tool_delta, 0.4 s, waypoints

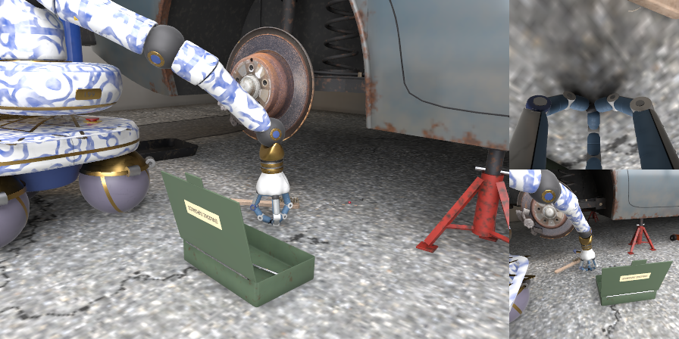R 63 423 1024, 7 100 1, 91 -6 -41, 9, tips 0 -17 132, 9 5 133, -10 5 133. Camera 423, 1 26 97, 100 -2 0

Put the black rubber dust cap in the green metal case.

R494503490499500501491t500505498i494497494m507496496
